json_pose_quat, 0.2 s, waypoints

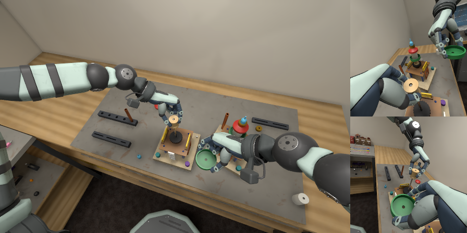R 378 -91 242, -39 38 -84, 71 71 0, 34, tips 12 8 105, 12 71 106, 5 38 54, -8 35 48. L 470 33 229, -40 -34 -85, -64 77 -1, 10, tips 14 -22 104, 13 -51 105, 6 -37 54, -8 -35 49. Base. Camera 219 -87 675, 50 23 -83, 32 -94 -7
{"right": {"position": [0.378, -0.091, 0.242], "rotation": [0.263, -0.367, -0.886, -0.106], "gripper": 0.034, "thumb": [0.012, 0.008, 0.105], "index": [0.012, 0.071, 0.106], "middle": [0.005, 0.038, 0.054], "ring": [-0.008, 0.035, 0.048]}, "left": {"position": [0.470, 0.033, 0.229], "rotation": [0.254, 0.326, -0.905, 0.098], "gripper": 0.010, "thumb": [0.014, -0.022, 0.104], "index": [0.013, -0.051, 0.105], "middle": [0.006, -0.037, 0.054], "ring": [-0.008, -0.035, 0.049]}, "base": [0.000, 0.000, 0.000]}

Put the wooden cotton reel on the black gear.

{"right": {"gripper": 0.018, "thumb": [0.012, 0.015, 0.105], "index": [0.013, 0.064, 0.106]}, "left": {"position": [0.471, 0.033, 0.210], "rotation": [0.254, 0.327, -0.905, 0.096], "gripper": 0.000, "thumb": [0.014, -0.030, 0.102], "index": [0.014, -0.045, 0.103], "ring": [-0.008, -0.035, 0.048]}}
